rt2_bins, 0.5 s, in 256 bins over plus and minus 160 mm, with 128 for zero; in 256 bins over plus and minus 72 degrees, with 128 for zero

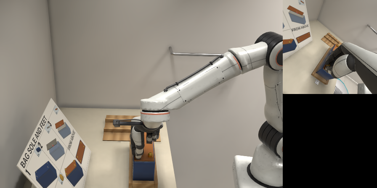R 566 104 140, 3 0 -100, 27 -96 0, 3, tips 22 55 175, 33 78 177, 8 82 176, -14 57 87, -30 57 78. Base. Camera 431 1058 862, 12 -89 -45, -99 -16 4

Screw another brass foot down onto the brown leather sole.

0 130 127 127 129 129 34 255 128 128 128 128 128 128 128 127 128 128 129 124 127 129 125 128 128 128
